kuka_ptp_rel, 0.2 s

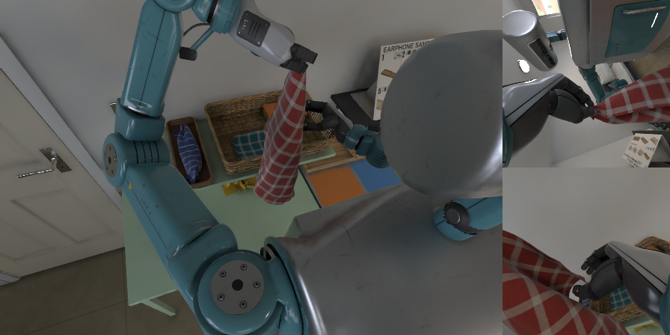R joints 70 53 -99 142 154 57 1, 393 -38 651, 32 94 -9, 95 -32 0, 36, tips 15 21 124, 21 72 125, 4 73 125. L joints 77 23 -28 100 125 -89 -89, 343 31 852, 27 -81 -53, 93 36 -7, 0, tips 16 -44 123, 21 -58 125, 4 -54 124. Torso joints 606. Base. Camera -12 260 1095, 53 -24 -81, -33 -94 6

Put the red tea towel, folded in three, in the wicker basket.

R: PTP_REL {A1 -0.05, A2 -1.24, A3 0.15, A4 0.11, A5 0.60, A6 1.84, A7 -0.65}
R: GRIP(36.9)
